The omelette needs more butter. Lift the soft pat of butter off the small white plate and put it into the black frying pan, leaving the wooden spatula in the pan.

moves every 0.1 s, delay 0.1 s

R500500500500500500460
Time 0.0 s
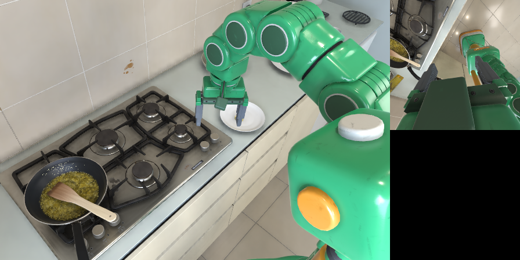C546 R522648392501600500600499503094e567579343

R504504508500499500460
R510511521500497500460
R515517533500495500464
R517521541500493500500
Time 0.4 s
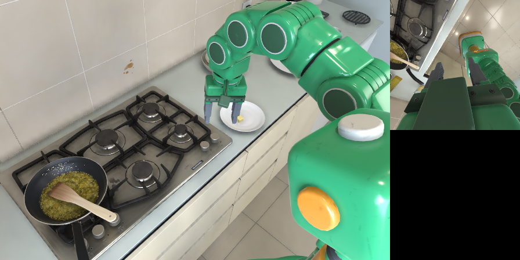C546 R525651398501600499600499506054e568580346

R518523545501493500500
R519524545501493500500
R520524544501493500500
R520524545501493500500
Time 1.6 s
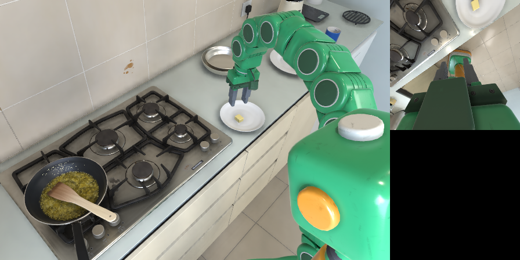C546 R547685455500600499593501538040e575599395

R516533539501493500500
R516536539502493500500
R516538537502493500500
R515538535502493500500
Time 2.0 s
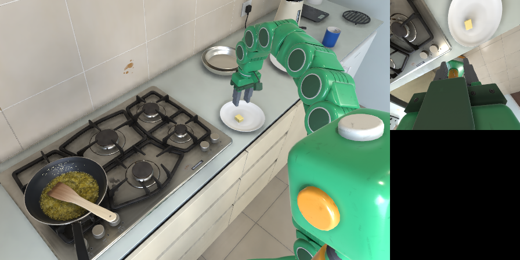C546 R553700472500600499588501548040e576610411

R515541533501493499500
R514542531501493499500
R511541527502493500500
R508536521502494500500
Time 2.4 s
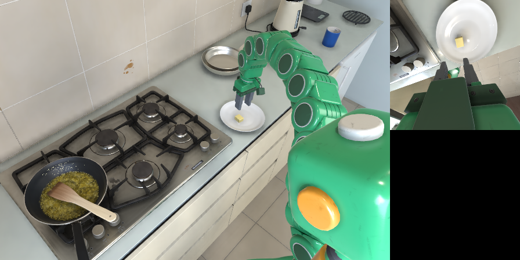C546 R559718486500600498582501557040e576624425

R506527514501496500500
R504519509501497500500
R502511506
R501505503
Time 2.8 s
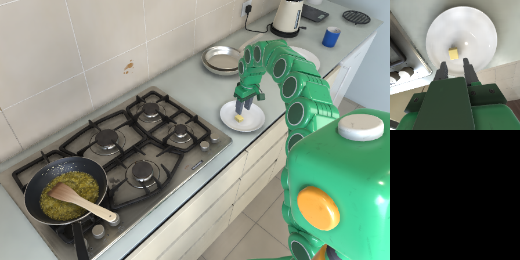C546 R561728491500600499579501561040e576633432

R500501502
hold
hold
R500501500
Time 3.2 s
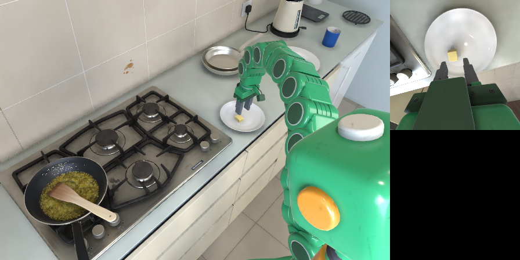C546 R561729492500600500579500561040e576634432

R498511500
R495521500500501500500
R496523499
R498520499
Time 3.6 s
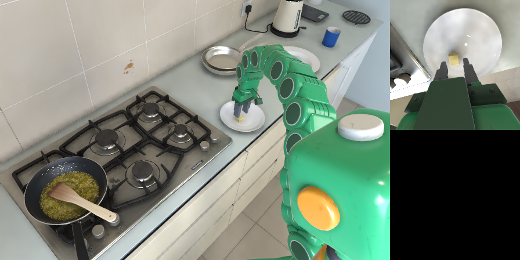C546 R560735492500600500579500561040e575636434

R500514500
R500509501
R500505500
R500502500
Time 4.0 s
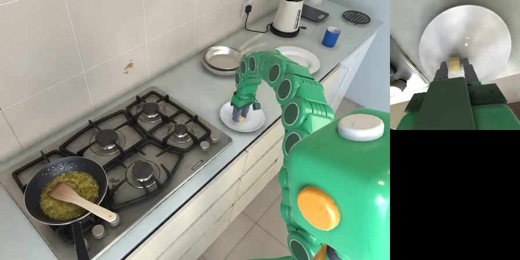C546 R560741492500600500579500561040e575640435

hold
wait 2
R500500500500500500497
hold
R500500500500500500496
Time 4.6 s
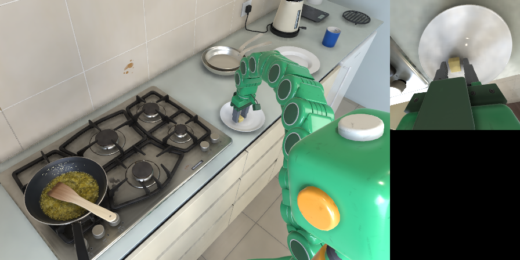C546 R560741492500600500579500561039e575640435

hold
R500500500500501500497
hold
R500500500500500500497
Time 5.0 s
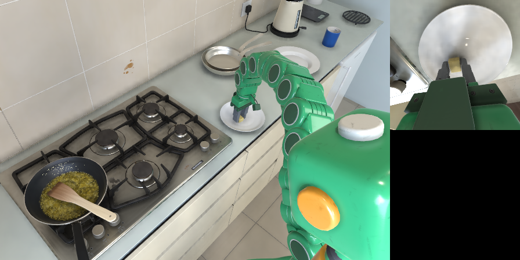C546 R560741492500600500580500560032e575640435

hold
R500499500500500500497
hold
R500500500500500500497
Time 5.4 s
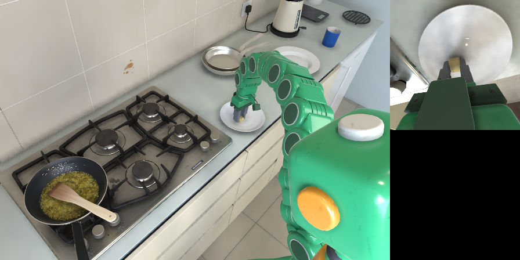C546 R560741492500600500580500560026e575640435

hold
hold
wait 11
R500496499
R500490499
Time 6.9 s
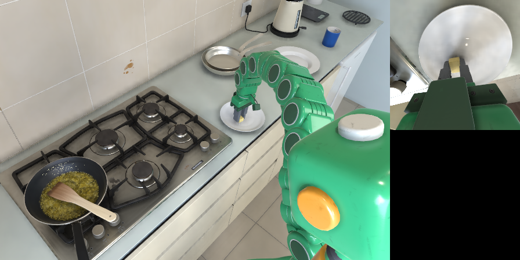C546 R560741492500600500580500560024e575640435

R500481500
R498471499
R495465497
R493465495
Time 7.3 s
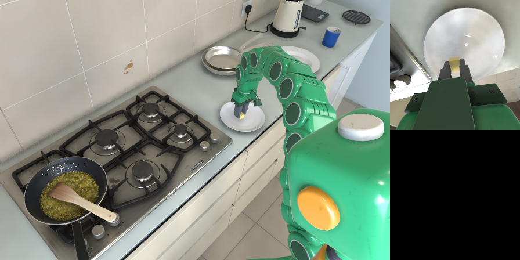C546 R559733492500600500580500560024e575636433

R494473496
R497487499
hold
hold
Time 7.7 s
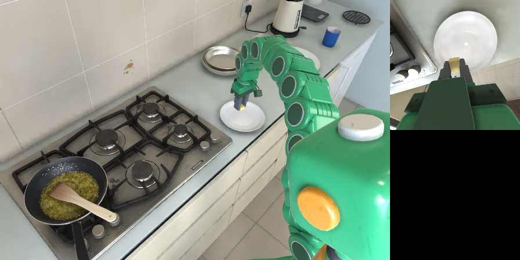C546 R557722490500600500580500560024e574629430

hold
R488490493500503500500
R476480485500507500500e489488485
R467474480500509500500
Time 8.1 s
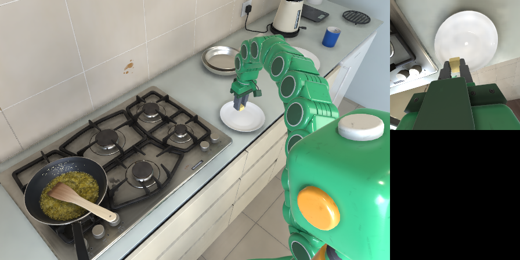C546 R557722490500600500580500560024e573628429

R462473477500510500500
R460473476500511500500
R457476474499511501500
R456480473499511501500
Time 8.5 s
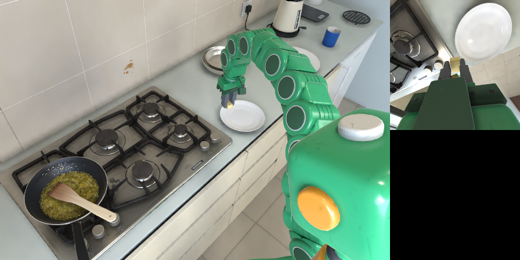C546 R540710479500600501589499546024e564620419

R455484472499511500500
R454488472499511500500
R454491471499511501500
R453494470499511501500
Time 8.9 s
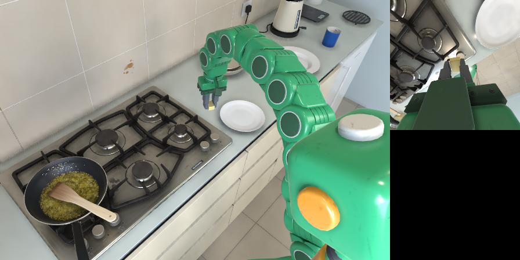C546 R521702467500600501595499531024e553614410

R453496471499511500500
R452498471500511500500
R453499471500511501500
R453500471499511501500
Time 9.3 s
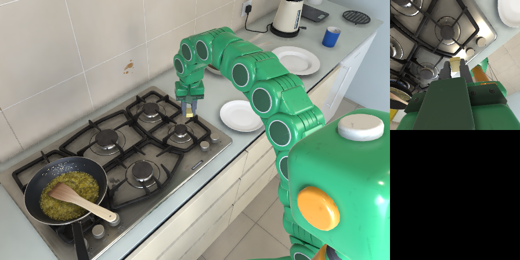C546 R501700454501600501599499514024e539613402

R454500472499511501500
R453500471500511501500
R453500471500511501500
R453501471499511500500
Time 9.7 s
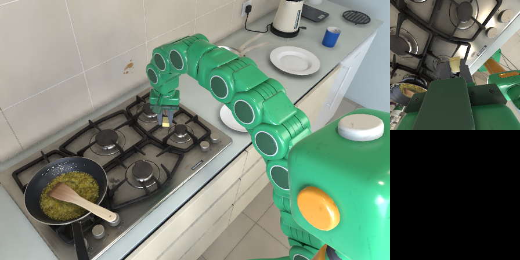C546 R481700440500600500600500497024e526613393

R453501472499511501500
R452500472500510501500
R453500472500511501500
R454501471500511501500
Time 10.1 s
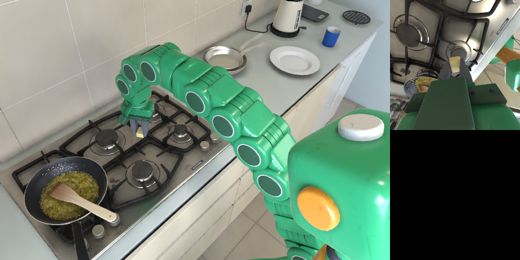C546 R461700427500600500598500481024e511617386

R453502472500511501500
R453504472500511501500
R453504472500511501500
R454506472500511501500
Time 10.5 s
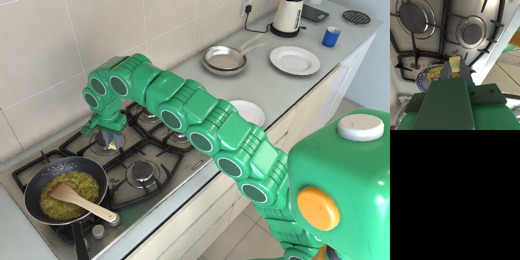C546 R441701414500600500594500465024e497623379

R455509473499510501500
R460509476500509501500
R468510481500508501500e474520492
R477507487500506501500
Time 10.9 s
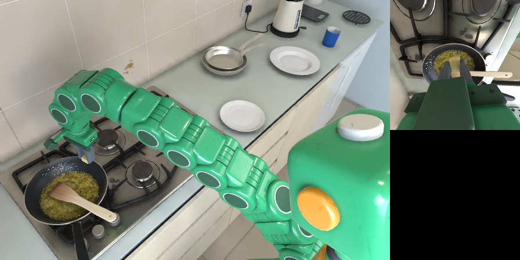C546 R422704402501600500587500451024e484633375

R485505492500504501500
R492504496
hold
hold
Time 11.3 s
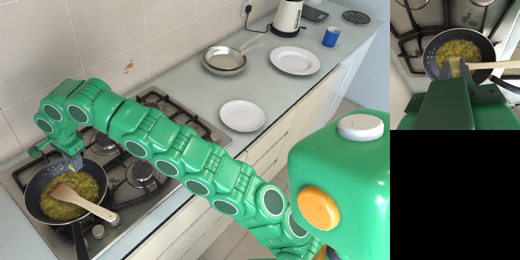C546 R415707397500600500584500446024e478638372

R500499500
hold
hold
R500514500
R500528500
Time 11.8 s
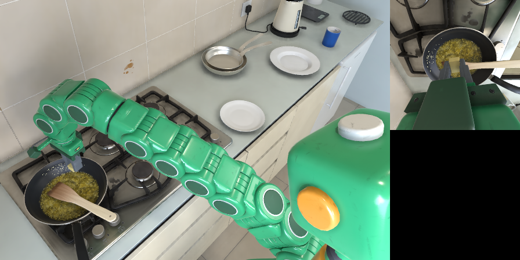C546 R415707397500600500584500446024e478638372

R501534499
R501533499
R500530499
R500524499
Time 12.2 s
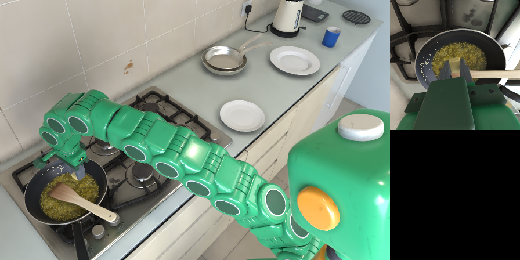C546 R415718397500600500584500446024e477641372

R500516500
R501511500
R500505499
R500501499
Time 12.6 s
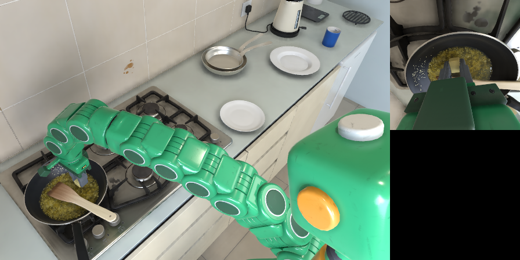C546 R415728397500600500584500446024e476644372

hold
hold
hold
R500500500500500500515
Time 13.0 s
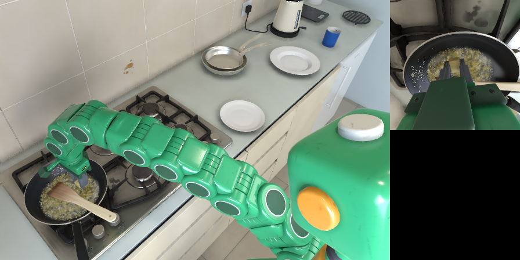C546 R415729396500600500584500446024e476644372

hold
hold
hold
hold
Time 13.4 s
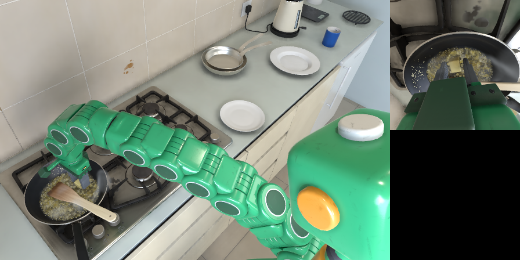C546 R415729396500600500584500446039e476644372

R500490500
R500477500
R501463500
R504453499
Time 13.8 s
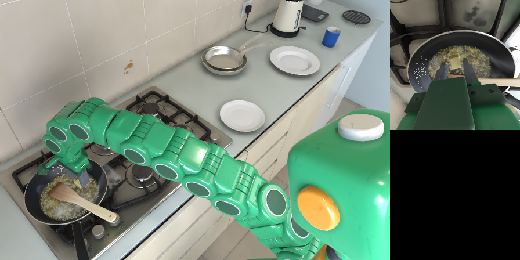C546 R415724397499600500584501446039e477642372

R507447497
R512447494
R514454493
R512461494
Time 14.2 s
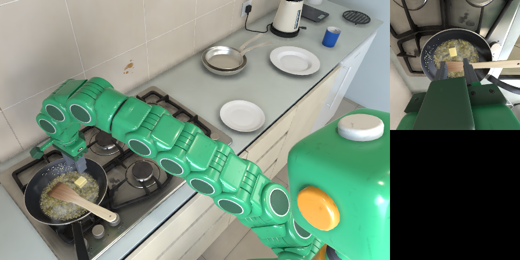C546 R418702395499600500584501446039e481633370

R509474495
hold
R501498500
R500500500
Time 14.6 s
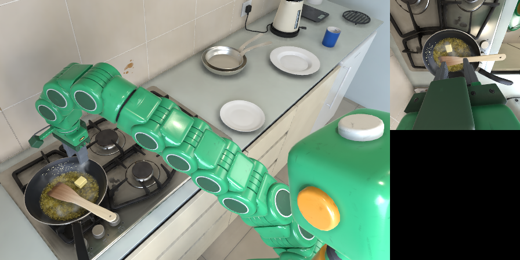C546 R422691393499600500584501446039e485626369

hold
hold
hold
hold
